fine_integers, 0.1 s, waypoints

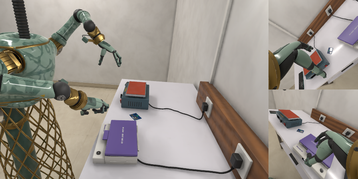R 404 -170 156, -15 45 -88, 93 37 3, 29, tips 13 10 92, 13 68 92, 5 36 62. L 402 107 277, 0 0 -100, -100 0 0, 81, tips 13 10 103, 18 -89 104, 3 -89 105. Camera 591 -751 523, -6 91 -40, 100 8 4
40359,-17042,15559,-15165,-22552,-4236,2919,1293,1046,9156,1281,6823,9169,529,3628,6240,40246,10742,27667,-22218,22199,53,8060,1268,1031,10331,1783,-8899,10428,342,-8948,10526

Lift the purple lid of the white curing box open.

41272,-15952,13059,-16203,-22242,-4723,3199,1297,839,9147,1248,6995,9174,509,3633,6286,40209,10745,27670,-22225,22203,25,8060,1268,1031,10332,1783,-8899,10428,342,-8948,10526
